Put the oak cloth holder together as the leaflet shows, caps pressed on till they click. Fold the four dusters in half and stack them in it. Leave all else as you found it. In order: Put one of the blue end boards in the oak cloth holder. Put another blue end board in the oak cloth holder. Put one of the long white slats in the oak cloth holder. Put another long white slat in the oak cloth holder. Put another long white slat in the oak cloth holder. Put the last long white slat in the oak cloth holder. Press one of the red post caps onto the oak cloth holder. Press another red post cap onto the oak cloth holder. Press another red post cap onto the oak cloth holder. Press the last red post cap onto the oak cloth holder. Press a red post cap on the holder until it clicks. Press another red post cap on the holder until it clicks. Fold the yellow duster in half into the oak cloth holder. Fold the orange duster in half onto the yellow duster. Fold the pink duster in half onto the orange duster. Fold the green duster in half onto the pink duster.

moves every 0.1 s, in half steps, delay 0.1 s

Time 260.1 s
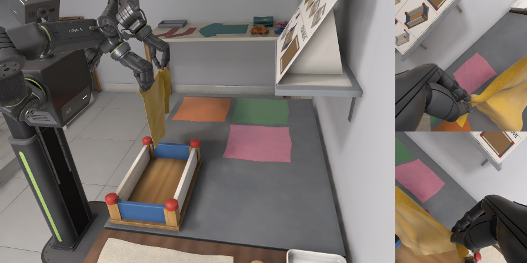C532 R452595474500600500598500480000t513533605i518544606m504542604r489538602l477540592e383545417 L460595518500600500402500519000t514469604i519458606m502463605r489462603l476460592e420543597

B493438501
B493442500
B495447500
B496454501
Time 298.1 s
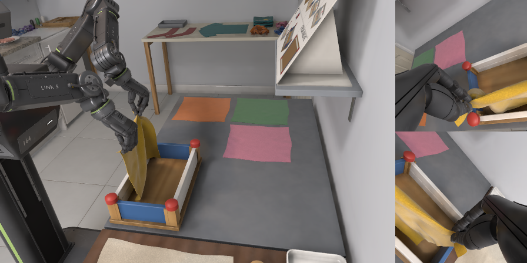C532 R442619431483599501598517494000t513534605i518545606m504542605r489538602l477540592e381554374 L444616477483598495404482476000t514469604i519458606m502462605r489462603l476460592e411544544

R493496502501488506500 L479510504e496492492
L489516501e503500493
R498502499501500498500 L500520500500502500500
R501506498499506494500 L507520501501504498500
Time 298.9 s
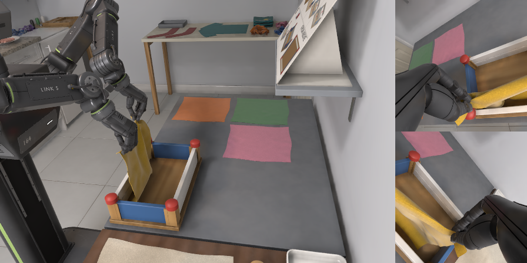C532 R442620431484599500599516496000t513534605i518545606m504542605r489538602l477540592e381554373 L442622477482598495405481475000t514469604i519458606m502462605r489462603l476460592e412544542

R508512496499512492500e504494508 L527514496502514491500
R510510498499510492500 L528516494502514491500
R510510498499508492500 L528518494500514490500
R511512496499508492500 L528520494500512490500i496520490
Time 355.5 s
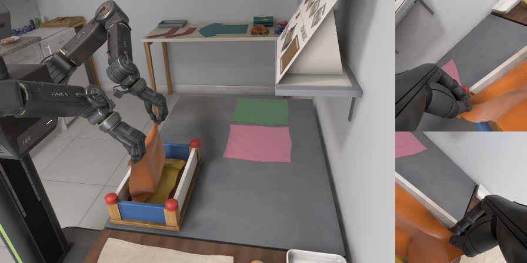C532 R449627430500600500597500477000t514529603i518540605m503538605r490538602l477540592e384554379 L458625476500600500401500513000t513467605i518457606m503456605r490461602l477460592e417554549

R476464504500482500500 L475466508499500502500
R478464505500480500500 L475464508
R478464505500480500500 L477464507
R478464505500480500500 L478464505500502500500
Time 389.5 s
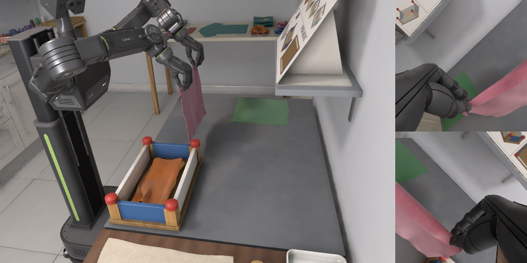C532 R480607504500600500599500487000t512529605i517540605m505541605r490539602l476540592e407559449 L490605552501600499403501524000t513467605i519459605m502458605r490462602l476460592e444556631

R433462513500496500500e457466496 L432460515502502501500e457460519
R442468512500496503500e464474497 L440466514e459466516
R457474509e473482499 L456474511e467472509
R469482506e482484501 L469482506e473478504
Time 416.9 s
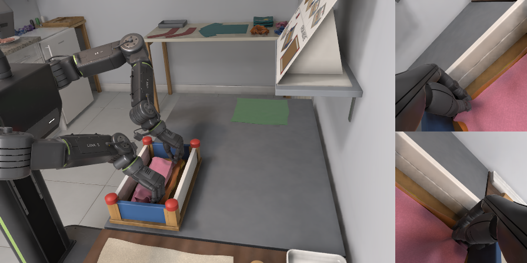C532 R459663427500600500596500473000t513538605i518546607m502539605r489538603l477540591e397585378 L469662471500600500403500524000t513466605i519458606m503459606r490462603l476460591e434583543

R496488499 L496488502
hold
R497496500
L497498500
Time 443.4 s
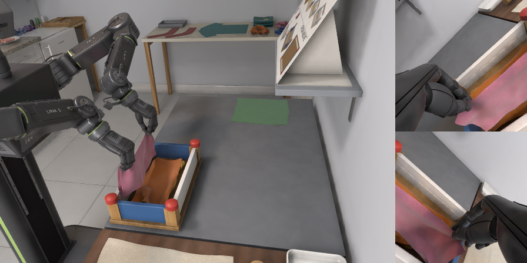C532 R440635431501600500598500480000t513538605i518546607m502540605r489538603l477540591e384567372 L450635475499600501402499520000t513466605i519458606m503459606r490462603l476460591e425566552

R512498497500494500500 L504502501
R514498498500494500500
R512498497500494500500 L503500500
R510498498500496500500
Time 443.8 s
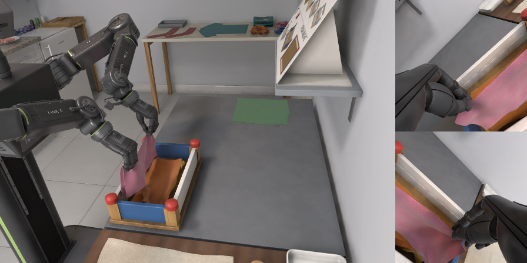C532 R443635431500600500598500483000t513538605i518546607m502540605r489538603l477540591e384567371 L450635475500600500402500520000t513466605i519458606m503459606r490462603l476460591e426566552

L500500500
R501498498500498500500
R500498500
hold
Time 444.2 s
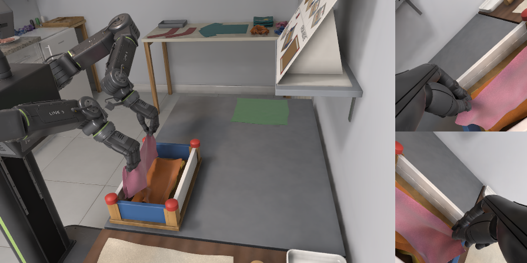C532 R444635430500600500599500485000t513538605i518546607m502540605r489538603l477540591e384568371 L451636475500600500402500520000t513466605i519458606m503459606r490462603l476460591e426567552

hold
hold
hold
R497498500
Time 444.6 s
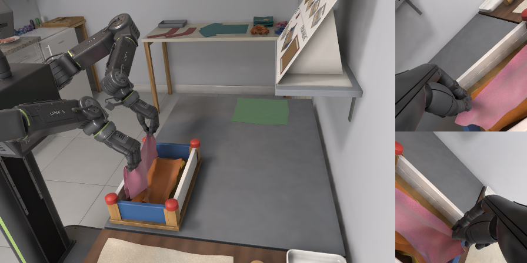C532 R444635431500600500599500485000t513538605i518546607m502540605r489538603l477540591e384568371 L451636475500600500402500520000t513466605i519458606m503459606r490462603l476460591e426567552

hold
hold
hold
hold
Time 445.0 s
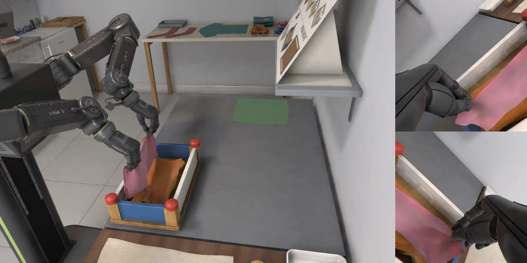C532 R444635431500600500599500485000t513538605i518546607m502540605r489538603l477540591e384568371 L451636475500600500402500520000t513466605i519458606m503459606r490462603l476460591e426567552

hold
hold
hold
hold
hold
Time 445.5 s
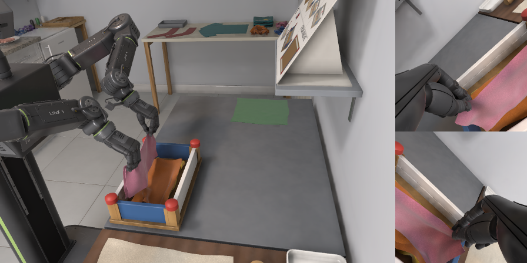C532 R444635431500600500599500485000t513538605i518546607m502540605r489538603l477540591e384568371 L451636475500600500402500520000t513466605i519458606m503459606r490462603l476460591e426567552

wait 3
R496502502 L497502500
R495506503 L496508502
R491510505 L495514503
R489514507 L493518505
R491516508 L492520507
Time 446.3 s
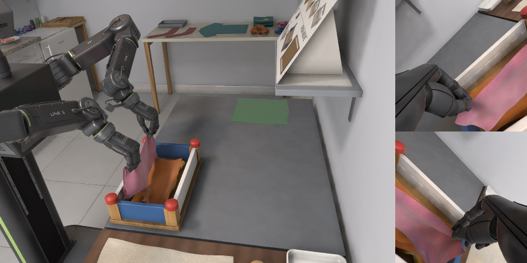C532 R444636431500600500599500485000t513538605i518546607m502540605r489538603l477540591e385568371 L450637475500600500402500521000t513466605i519458606m503459606r490462603l476460591e426567552

R495518506 L492520507
R499516504 L493520505
R502516501 L496520502
R503514500 L500518500
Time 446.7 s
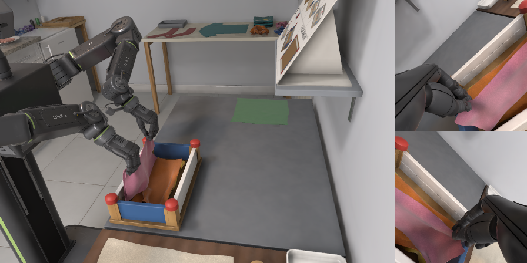C532 R443639432500600500599500485000t513538605i518546607m502540605r489538603l477540591e386570372 L450641476500600500402500520000t513466605i519458606m503459606r490462603l476460591e427569552

R504516498 L503518500
R507516498500500497500 L506516499
R510518498 L508516499500500497500
R512518497498502496500 L511518499
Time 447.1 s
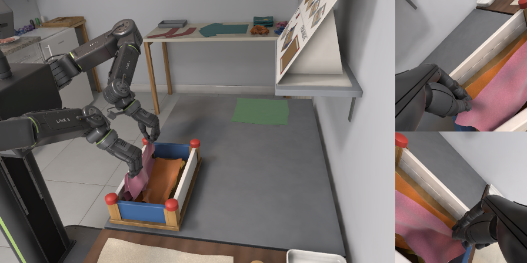C532 R444642432501600500599499485000t513538605i518546607m502540605r489538603l477540591e387571372 L451645476500600500402500520000t513466605i519458606m503459606r490462603l476460591e428572552

R514520496498502496500 L514520498499500494500
R517518495499502494500 L518518497
R515518497499500494500 L518518497499500494500e507510488
R515518497499500494500 L518518497499500494500e507510488
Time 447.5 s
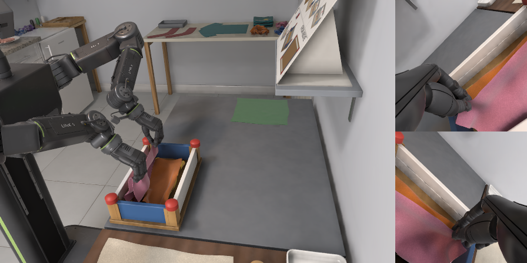C532 R448646431503600499599497484000t513538605i518546607m502540605r489538603l477540591e389574373 L454648475502600500402502521000t513466605i519458606m503459606r490462603l476460591e429574551

R515518497499500494500 L518518497498500493500e508514491
R515518497499502494500 L518518497e506512492
R515518497499502494500e509510508 L517518498499500494500e508514493
R514516496 L515516497499500494500e506514492
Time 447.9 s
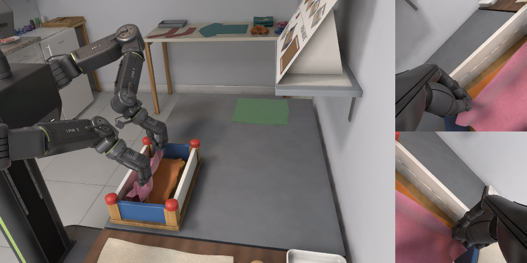C532 R451650431506600499598494484000t513538605i518546607m502540605r489538603l477540591e391577373 L457652475505600499402506521000t513466605i519458606m503459606r490462603l476460591e430576549

R511514496498500496500 L512514497
R507510498 L510510498498500496500
R504508498500500497500 L506508499
hold
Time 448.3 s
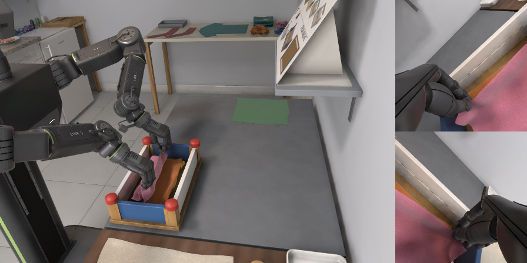C532 R453652430508600498598492483000t513538605i518546607m502540605r489538603l477540591e392578374 L460654474508600498402508521000t513466605i519458606m503459606r490462603l476460591e431578548

R500500500
hold
L499498502
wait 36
R501502498500500497500 L503502500
R506506499 L507506498500500497500
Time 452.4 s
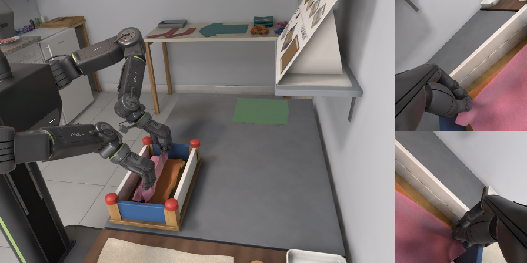C532 R453652430508600498598492483000t513538605i518546607m502540605r489538603l477540591e392579374 L460655474508600498403509521000t513466605i519458606m503459606r490462603l476460591e432579548

R510512498499502494500 L512510497499500494500
R515516497499502492500 L515512497499500494500
R517520495498502490500 L517514498499500494500
R518520497498502490500 L518516497499500494500
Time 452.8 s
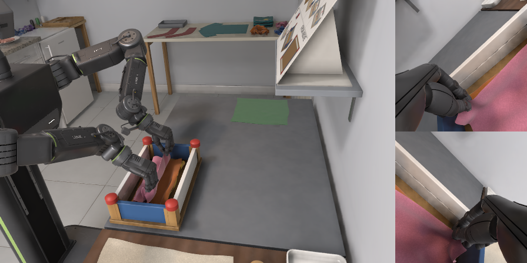C532 R455654429511599498598488483000t513538605i518546607m502540605r489538603l477540591e393581375 L463656474511599498403511520000t513466605i519458606m503459606r490462603l476460591e432580547

R517520495498502490500 L518516497498500493500
R517518495499502489500 L518516497498500493500
R517516495i498478490 L518514497499500494500
R515516497499502492500 L518510497499500494500
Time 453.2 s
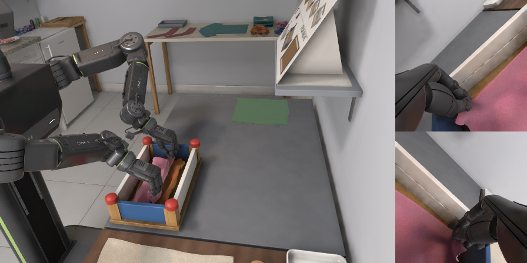C532 R459658429517598496597483482000t513538605i518546607m502540605r489538603l477540591e395584375 L466660473514599497403514520000t513466605i519458606m503459606r490462603l476460591e433583546

R514514496499502492500e508512506 L515510497499500494500
R514514496498502490500 L515508497499500494500
R514512496499502492500 L515508497499500494500
R512512497498500493500 L514508496499500494500e503506493
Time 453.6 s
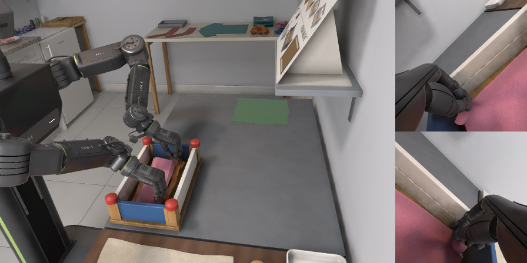C532 R463661428522597496596478481000t514538605i518546607m502540605r489538603l477540591e396587376 L470662472517598497404517520000t513466605i519458606m503459606r490462603l476460591e434585545

R511512496498500493500 L512508497498500496500e503504490
R510510498498500493500 L510506498498500496500
R507506498499502494500 L508504499
R504504498 L506502499
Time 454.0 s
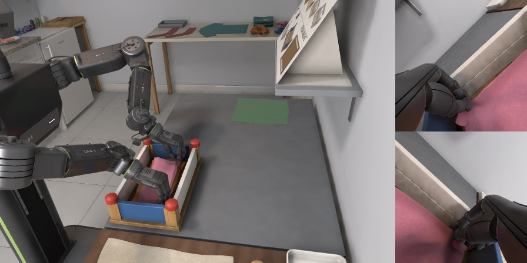C532 R465663427526596494595474481000t514538605i518546607m502539605r489538603l477540591e397590377 L473663471519598496404520520000t513466605i519458606m503459606r490462603l476460591e434586543

hold
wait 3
Lt504468483
Rt502520490i498485494m502496497r500504500l499504501 Lt503477489i498512494m501506496r499496500l500497501
Rt500502497i499500499m501506499r500509500l498511501 Lt501494496i499496500m500495498r499491500l499492501
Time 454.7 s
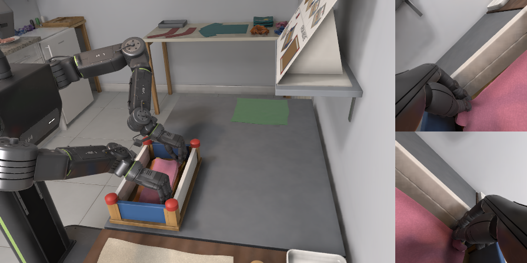C532 R466664427527596494594472480000t514538605i518546607m502539605r489538603l477540591e398591377 L474664471520598496404521520000t513466605i519458606m503459606r490462603l476460591e435587543

Rt499488500i500506499m501512500r499516501l499517501 Lt500507499i500490500m500489499r500487500l500487501
Rt499486500i501506498m500514500r500511500l500512500 Lt500510499i502490499m500488499r500490500l500490500
Rt498484501i501506498m501513501r501508499l501506499 Lt500512500i501491499m500490500r501492500
Rt499492500i500504499m501506500l501502499 Lt500506501i500496500m500496500l501496499
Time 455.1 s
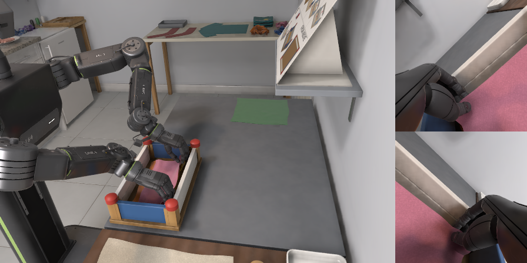C532 R466664427527596494594472480001t514535604i517550606m503547605r489549603l476552592e398591377 L474664471520598496404521520003t513467604i518452606m503452605r489452602l476450592e435587543

Rt500498500i500501500m501502500 Lr500497500
Rt500501500 Lm500501500
Rm500501501 Lt500499500i500501500
Ll500499500
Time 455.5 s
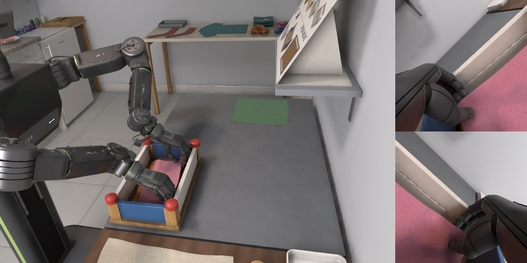C532 R466664427527596494594472480017t513524604i517554605m504553605r490554602l477556591e398591377 L474664471520598496404521520018t513476605i518446605m503446605r490446602l477445591e435587543

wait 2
R499500502
R499496502t500499500i500501500m500502500r500501500l500501500 L499496502t500501500i500499500m500499500r500499500l500499500
R499492502m500503500 L499492502
R499484502 L497484500
R496478502500500503500 L497478500
